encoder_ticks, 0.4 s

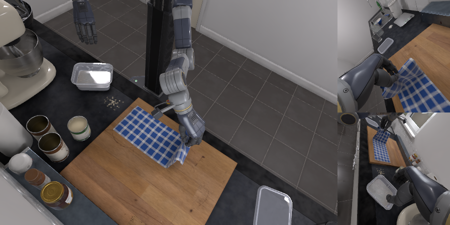R joints 31 84 -73 109 74 -68 22, 440 19 1133, 6 8 -100, 57 81 10, 46, tips 15 17 124, 21 78 125, 4 77 125, -12 78 122, -28 80 109. L joints 39 64 -20 54 -13 -93 56, 562 587 1065, 5 1 -100, -9 -100 -2, 0, tips 16 -42 123, 22 -56 125, 4 -57 125, -13 -52 122, -28 -54 110. Torso joints 655. Camera 918 659 1754, -50 -23 -83, -57 81 12
2406,3000,1214,3288,2886,1276,2299,46,15,17,124,21,78,125,4,77,125,-12,78,122,-28,80,109,2496,2772,1825,2668,1903,986,2684,0,16,-42,123,22,-56,125,4,-57,125,-13,-52,122,-28,-54,110,655

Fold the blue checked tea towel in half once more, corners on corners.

2406,3002,1216,3288,2886,1275,2300,46,15,17,124,21,78,125,4,78,125,-12,78,122,-28,80,109,2414,2735,1786,2771,1872,827,2771,0,18,-62,114,21,-44,120,5,-49,121,-13,-51,122,-28,-53,110,654
